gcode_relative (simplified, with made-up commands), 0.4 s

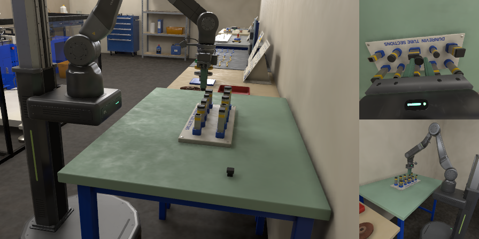R 540 15 151, -1 1 -100, 2 100 1, 23. Base. Camera 664 -1194 431, -16 93 -33, 98 18 3

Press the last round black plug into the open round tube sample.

G91 G1 X57.4 Y-66.0 Z-2.5 A0.0 B0.0 C0.0 S0.9
